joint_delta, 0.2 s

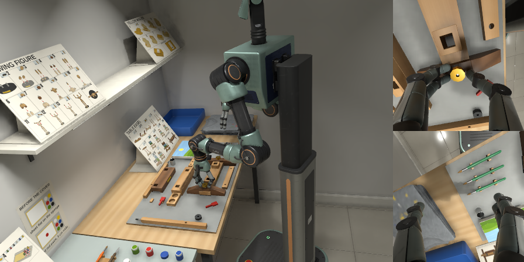R joints 5 0 107 0 -112 -90, 433 -238 162, 0 0 -100, 0 100 0, 126, tips 0 -75 146, 12 74 147, -12 74 147. L joints -29 6 119 6 -90 7, 257 258 65, 0 0 -100, -100 -6 0, 29, tips 0 23 145, 12 -23 147, -12 -22 147. Torso joints 874. Base. Camera -673 1231 992, 63 -66 -42, -76 -63 -15

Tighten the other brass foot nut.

L500500499500502780501t500500500i500500500m500500500 B500500500
